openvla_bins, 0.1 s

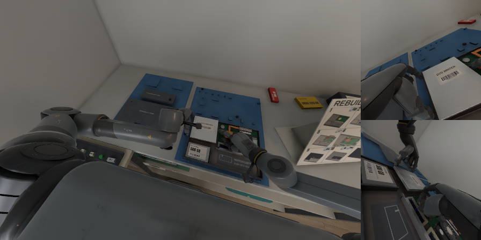R 224 113 567, -12 26 96, -34 -92 20, 0, tips 35 77 95, 30 118 116, 6 40 65, -13 38 60. L 42 22 599, 20 57 80, -17 82 -54, 55, tips 19 2 123, 28 -94 125, 6 -44 75, -13 -40 67. Base. Head 15 57. Camera 556, 0 -55 -84

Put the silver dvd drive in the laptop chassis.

128 125 123 128 128 128 0 128 128 128 128 127 129 128 128 128 128 128 128 128 128 128 128 128 128 142 128 128 128 128 128 128 128 128 128 128 128 128 128 128 128 128 128
